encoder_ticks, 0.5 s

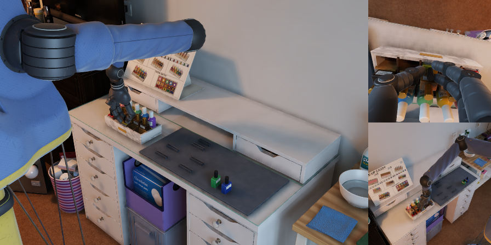R joints 80 11 -110 95 -67 -21 87, 698 97 88, 16 3 -99, 7 100 4, 14, tips 0 -20 177, 15 13 177, -15 20 178. Torso joints 833. Base. Camera -639 -1132 1136, 71 48 -51, 55 -83 -1
2961,2178,802,3134,1291,1814,3037,14,0,-20,177,15,13,177,-15,20,178,833,0,0,2048

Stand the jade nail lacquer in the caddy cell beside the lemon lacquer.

3001,2196,813,3180,1267,1843,3036,15,0,-19,177,15,17,178,-15,19,178,833,0,0,2048
